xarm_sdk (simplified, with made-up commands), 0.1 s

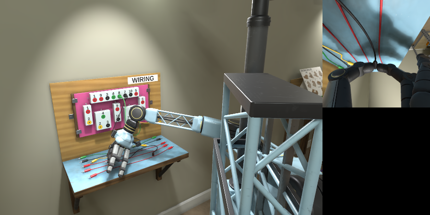R -639 447 779, -48 -32 -82, 53 -85 2, 5, tips 0 -17 158, 30 112 167, 0 11 160, -30 113 167. Base. Camera -245 -458 1342, -14 95 -29, 99 14 -1
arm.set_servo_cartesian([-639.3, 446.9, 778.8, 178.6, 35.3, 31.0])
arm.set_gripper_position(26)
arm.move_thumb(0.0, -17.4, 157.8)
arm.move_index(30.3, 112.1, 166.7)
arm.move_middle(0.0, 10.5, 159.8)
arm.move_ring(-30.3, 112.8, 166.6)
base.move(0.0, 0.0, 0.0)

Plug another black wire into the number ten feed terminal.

arm.set_servo_cartesian([-638.7, 448.8, 783.6, 178.6, 35.3, 31.0])
arm.set_gripper_position(0)
arm.move_thumb(0.0, -10.0, 153.6)
arm.move_index(30.3, 104.1, 171.6)
arm.move_middle(0.0, -0.4, 153.5)
arm.move_ring(-30.3, 104.9, 171.6)
